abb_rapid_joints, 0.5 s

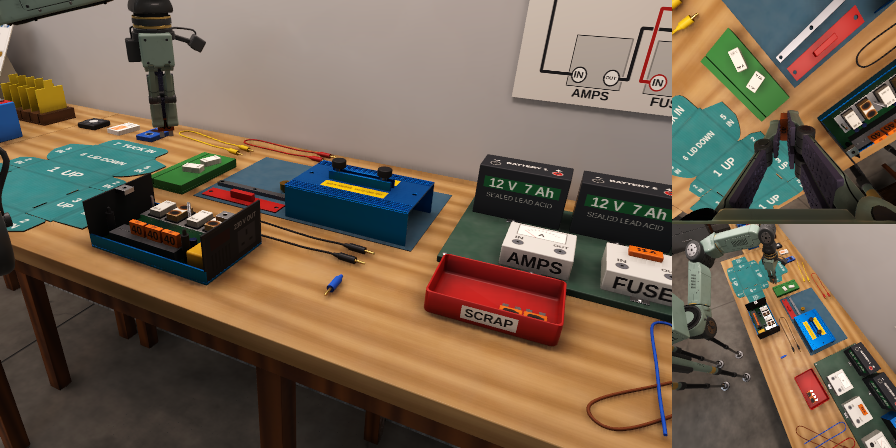R joints -69 113 75 94 66 102 10, 692 145 956, 1 1 -100, -66 -75 -1, 8. Torso joints 542. Base. Camera 9 -541 1209, 80 39 -45, 45 -89 3
MoveAbsJ [-69.3,113.0,74.5,94.3,66.1,102.2,10.5], vmax, fine, tool0;
g_MoveTo 7.9;
Set_torso [542.4];
Set_base [0.0,0.0,0.0];

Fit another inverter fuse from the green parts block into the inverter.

MoveAbsJ [-80.8,109.0,60.8,119.3,58.2,104.1,19.3], vmax, fine, tool0;
g_MoveTo 0.2;
Set_base [-0.1,0.1,0.0];
